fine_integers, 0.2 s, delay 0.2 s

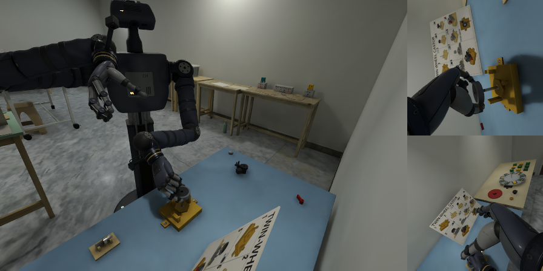R 562 -86 415, 56 58 -60, 65 -75 -11, 96, tips 15 -12 123, 21 106 124, 4 106 125, -13 107 122, -28 104 102. L 586 44 93, 28 70 -66, -93 36 0, 33, tips 15 -15 124, 15 -83 126, 6 -45 62, -10 -43 56, -22 -41 51. Base. Camera 1045 -106 549, -81 40 -44, 42 91 5
56154,-8611,41521,-23570,-8099,-11169,9600,1494,-1203,12307,2111,10563,12424,395,10632,12533,-1255,10667,12163,-2815,10435,10223,58605,4441,9346,-13363,19549,6020,3349,1476,-1518,12421,1516,-8254,12567,649,-4480,6236,-1031,-4290,5572,-2180,-4138,5081,0,0,0

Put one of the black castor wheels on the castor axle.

56127,-8597,41542,-23570,-8101,-11172,9600,1492,-1200,12307,2112,10562,12425,393,10631,12533,-1256,10666,12164,-2816,10434,10224,58542,4422,8870,-13361,19555,6016,1832,1533,-3284,12138,1655,-6424,12349,651,-4484,6230,-1055,-4323,5550,-2138,-4134,5078,-1,0,4
